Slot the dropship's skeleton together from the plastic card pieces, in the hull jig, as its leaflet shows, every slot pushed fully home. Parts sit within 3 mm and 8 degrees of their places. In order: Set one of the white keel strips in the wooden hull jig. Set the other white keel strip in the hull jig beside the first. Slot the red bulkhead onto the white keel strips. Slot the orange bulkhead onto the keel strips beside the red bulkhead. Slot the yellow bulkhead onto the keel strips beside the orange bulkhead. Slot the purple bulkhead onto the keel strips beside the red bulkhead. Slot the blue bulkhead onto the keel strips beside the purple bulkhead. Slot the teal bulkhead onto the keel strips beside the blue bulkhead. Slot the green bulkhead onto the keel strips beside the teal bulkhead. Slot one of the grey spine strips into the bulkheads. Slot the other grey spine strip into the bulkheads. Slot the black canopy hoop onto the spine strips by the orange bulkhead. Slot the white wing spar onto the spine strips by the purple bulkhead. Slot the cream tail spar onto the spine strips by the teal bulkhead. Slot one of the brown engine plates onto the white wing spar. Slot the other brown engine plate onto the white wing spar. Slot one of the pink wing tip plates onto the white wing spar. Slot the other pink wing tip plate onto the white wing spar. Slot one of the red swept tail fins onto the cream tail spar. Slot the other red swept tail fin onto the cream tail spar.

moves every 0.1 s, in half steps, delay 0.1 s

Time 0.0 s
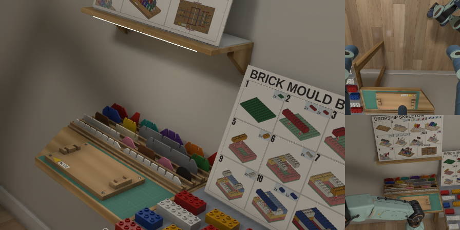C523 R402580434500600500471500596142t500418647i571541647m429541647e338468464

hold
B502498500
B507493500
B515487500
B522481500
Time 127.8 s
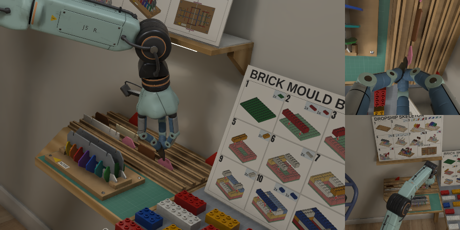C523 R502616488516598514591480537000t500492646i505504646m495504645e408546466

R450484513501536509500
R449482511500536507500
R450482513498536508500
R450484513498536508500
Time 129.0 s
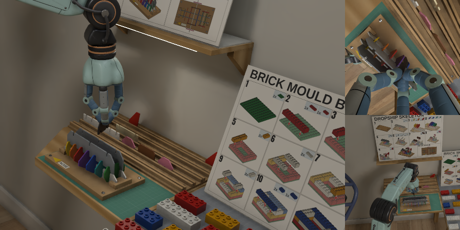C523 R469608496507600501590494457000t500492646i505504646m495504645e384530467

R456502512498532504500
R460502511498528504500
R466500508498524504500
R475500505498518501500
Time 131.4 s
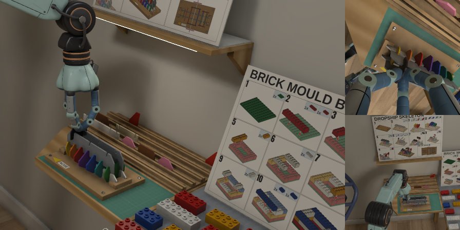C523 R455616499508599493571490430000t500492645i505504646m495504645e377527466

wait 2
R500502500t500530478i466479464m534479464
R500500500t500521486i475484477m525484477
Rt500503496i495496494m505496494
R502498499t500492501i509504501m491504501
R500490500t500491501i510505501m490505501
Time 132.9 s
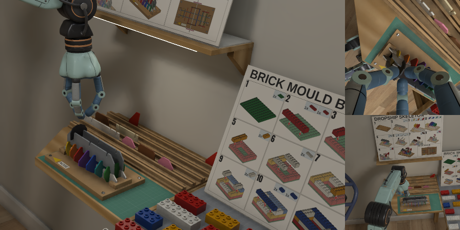C523 R456609504509599496583490446007t500487645i510505644m490506644e377527466

R506504531503464498500
R507506533503462498500t500498501m498501501
R506512531502462496500
R506516531502462496500
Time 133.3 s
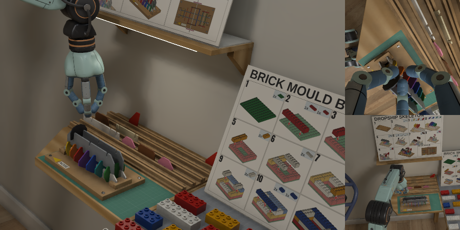C523 R458610511511599501595490471015t500484647i514508647m486508647e379528468

R505516532502464496500
R507518533502464496500
R506518531502464496500
R506518531501462495500
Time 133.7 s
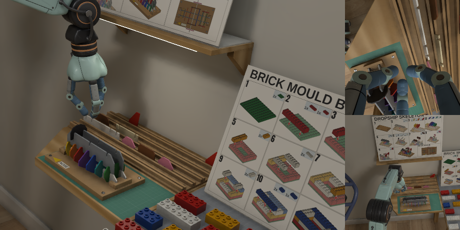C523 R459614518513599505599487498016t500484647i514508647m486508647e381529470

R506516531501462495500
R505516532501464495500
R506518534500464493500
R507518533500462493500
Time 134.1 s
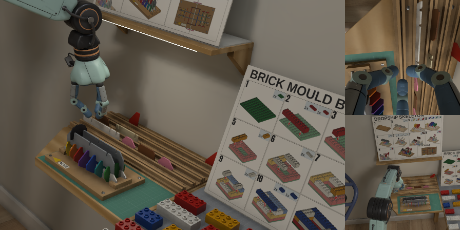C523 R461617525514598510595483526016t500484647i514508647m486508647e383531472

R506518531500462493500
R506516531500464493500
R506516531500466493500
R505516529500468493500
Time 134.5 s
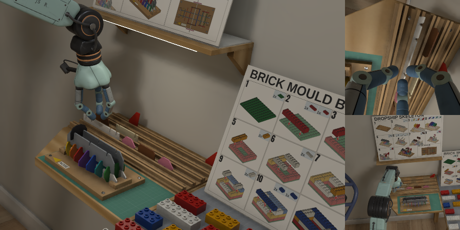C523 R462621533516598514583479551016t500484647i514508647m486508647e386533475

R502514524500472493500
R502512520500476496500
R503510517500482496500
R503508510499490498500
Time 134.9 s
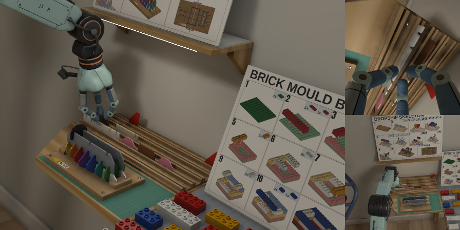C523 R463624538517597517571476567016t500484647i514508647m486508647e388534477

R502506503497496502500
hold
R500502500
hold
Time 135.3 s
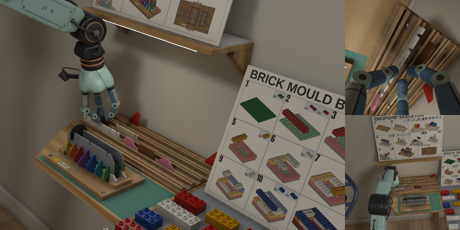C523 R464625539516597516569477569016t500484647i514508647m486508647e389536479

hold
R500504500498500501500
R500510500498500504500
R500518500496500505500
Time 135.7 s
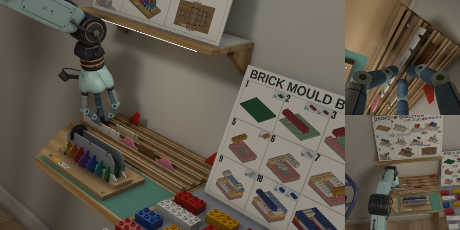C523 R463626538515598515569479569016t500484647i514508647m486508647e390536479

R500522500496500505500
R500518500496500505500
R500510500498500504500
hold
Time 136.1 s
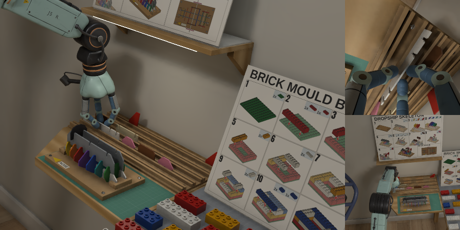C523 R463630538512598513569483570016t500484647i514508647m486508647e392538481

hold
Rt500506500i495497500m504498500
hold
Rt500506500i495497500m504497500
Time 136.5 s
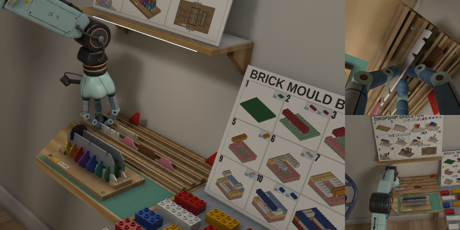C523 R463630538512599513569483570012t500487647i512507647m488507647e392538481

Rt500506500i494497500m505497500
Rt500500499i499500499m505497500
Rt500500499m505497499
Rt500504498i496497498m503498498
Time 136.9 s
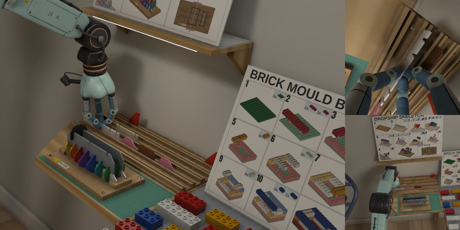C523 R463630538512599513569483570005t500488647i509506647m492505648e392538481

Rt500517492i481488488m517490488
Rt500529482i468481473m529482473
Rt500535474i463477460m536478460
Rm536478462
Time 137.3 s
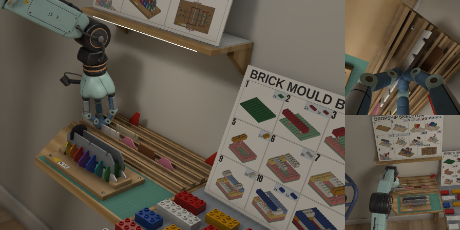C523 R463630538512599512569483570000t500492647i505505646m494505646e392538481

R501496502501500497500
R502490499504500495500
R501482497506498494500m535478463
R500478493505494493500
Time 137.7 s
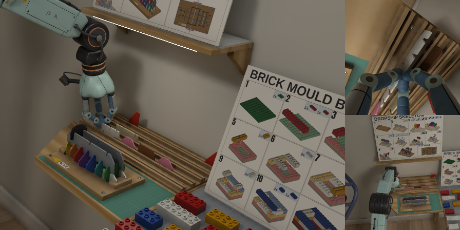C523 R463629538514598514569481570000t500492646i505505646m495505645e391537480

R502478483501484495500
R503478473498476497500i464477462
R502478467495470499500
R501474462490466499500
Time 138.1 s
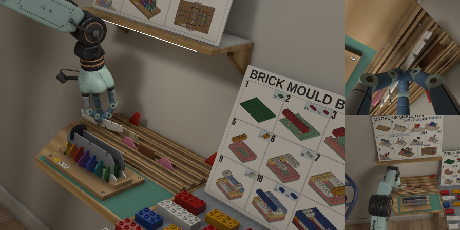C523 R464623533514598516556479580000t500492646i504505646m495505645e388534476

R502472460490464499500
R504472459491462501500
R503472461493464500500
R503472461493464500500
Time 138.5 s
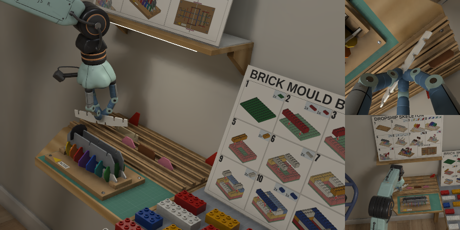C523 R464617524511598513531484594000t500492646i504505646m495505645e386532473

R502472460491462501500
R502474460491464501500
R503472461493464500500
R502472460494464501500
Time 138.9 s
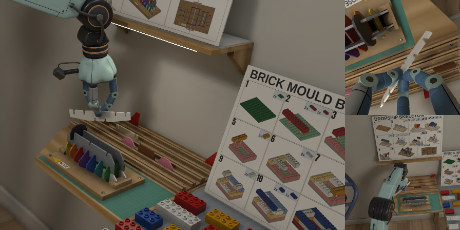C523 R464611515508599511504489599000t500492646i504505646m495505645e385531470

R502474460494462501500
R502474460494462501500
R502480460494464501500
R502488460494464501500
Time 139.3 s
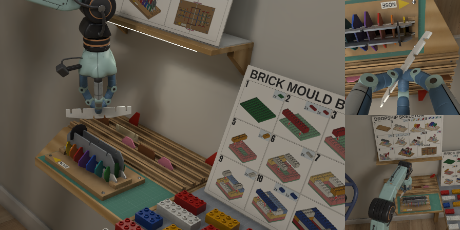C523 R464606508504600508480493598000t500492646i504505646m495505645e384530469

R502498460497462502500
R502506460497462502500
R502512460495464503500
R502512460495464503500
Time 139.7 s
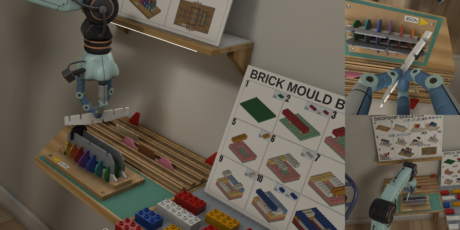C523 R465606499501600506453495588000t500492646i504505646m495505645e384530467

R502512464497468502500
R501510469497472502500
R501508474497476502500
R501508478498482501500
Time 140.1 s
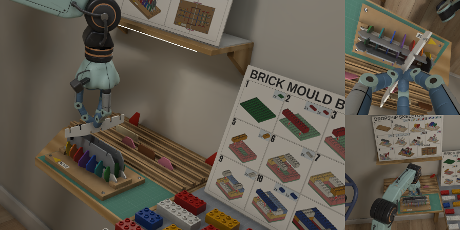C523 R465609491497600503433496574000t500492646i504505646m495505645e385531466

R500512488498490501500
R500514496
R500510500500498500500
hold
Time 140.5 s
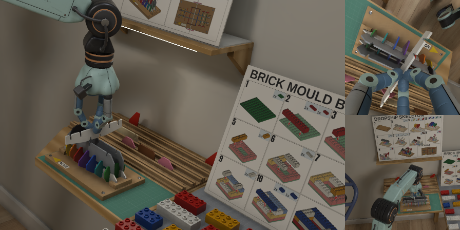C523 R465611489497600503429496571000t500492646i504505646m495505645e386531466

hold
hold
R502502499496500500500
R501504497493498500500
R499508498
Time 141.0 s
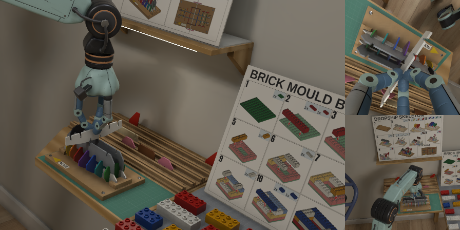C523 R465611489497600502429497570000t500492646i504505646m495505645e386531466

R499510498
R500510500
R500512500
R500512500
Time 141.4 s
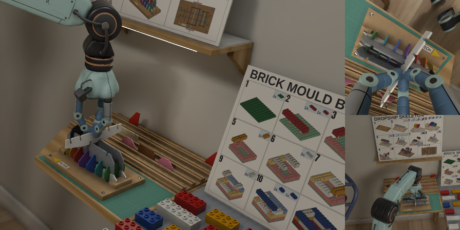C523 R465613488497600500428498570000t500492646i504505646m495505645e386531466

R500512500
R500510500
R500510500
R500508500
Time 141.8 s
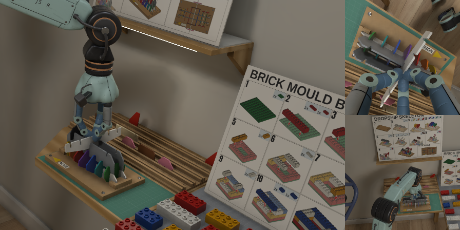C523 R465616488497600500428498570000t500492646i504505646m495505645e387531466

R500506500
Rt500532475
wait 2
R500502500t500524484i473482475m527483476
Rt500507496i491494494m509494494
R500500500t500499500i501500500m499500500
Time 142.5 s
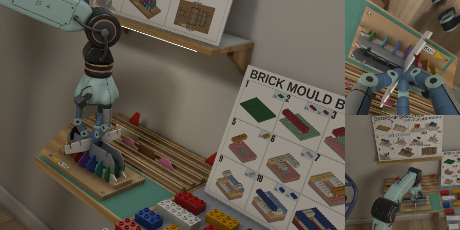C523 R465616488497600500428498570000t500492646i504505646m495505646e387532466

R500498500t500497500i503501500m497501500
R500492500t500496500i505503500m496502500
R500482500t500494499i506502500m495502500
R502474503500504500500t500494499i506502500m495502500
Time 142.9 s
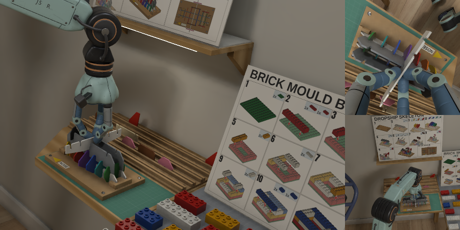C523 R465616488497600500428498570005t500488647i507506646m492506646e387531466

R502474508501508497500t500497500
R506484518502516496500
R510494524504526495500i501500501m499500501
R511498531506532494500t500501500
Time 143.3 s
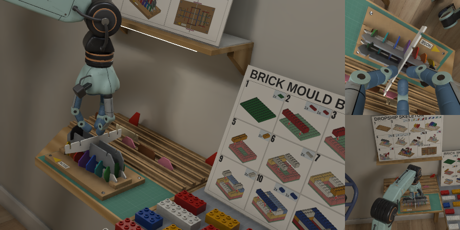C523 R466611490499600501433499574016t500483646i513508646m487508646e386531466

R512500532509534495500
R514500536509538495500
R514500536509536495500
R511498535509536495500
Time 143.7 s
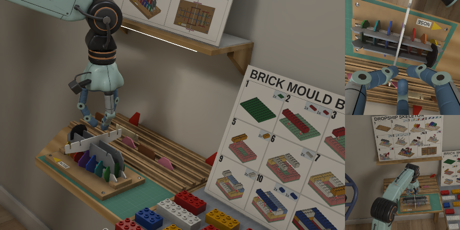C523 R469611497503600505454497589016t500484646i514508647m487508647e387531467

R511500535510538497500
R513506534510536497500
R513512534510536497500
R513514534511538496500
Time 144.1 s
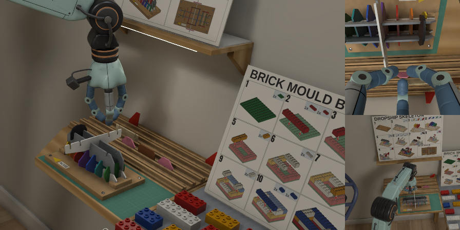C523 R472611506509599511483491598015t500484646i513508647m487508647e388532469

R511516535512536497500
R511518535511536498500
R513520534512536500500
R513518534513536499500
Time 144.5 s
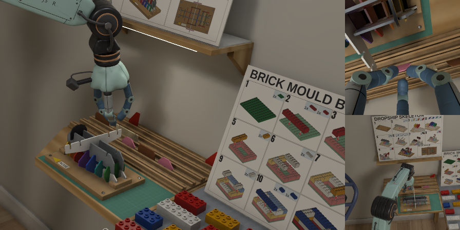C523 R474614513514598515507484598015t500484646i513508647m487508647e389533470

R513516534513536499500
R513518534513536499500
R513518534513534499500
R510516533516534500500
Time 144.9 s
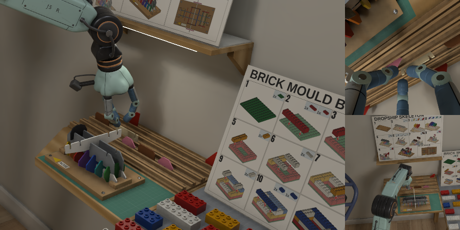C523 R478619521519596520536474589015t500484646i513508647m487508647e391535473

R510518533516534500500
R513516530513530502500
R511514526513528502500
R509512523512524500500
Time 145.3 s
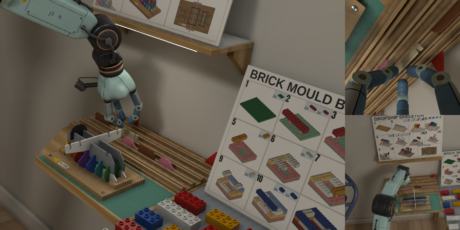C523 R480622528524594524555466577015t500484646i513508647m487508647e393537475

R506510518508518502500
R503508510504510502500
R502506503499504503500
R501502502
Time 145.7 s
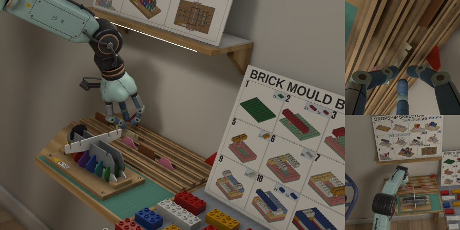C523 R481624532526593527565463566015t500484646i513508647m487508647e394538476

hold
R500500500
hold
hold
R500506500498500501500
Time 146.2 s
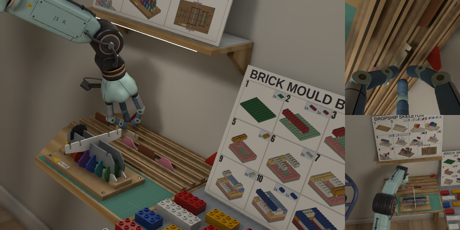C523 R482625532525593526566464566015t500484646i513508647m487508647e394538476

R500514500498500504500
R501520502494500506500
R500524500492500507500
R501518502494500506500
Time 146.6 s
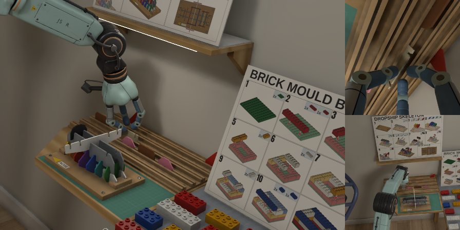C523 R482628532522595523567468567015t500484646i513508647m487508647e396540478

R499512503496500505500
hold
hold
hold
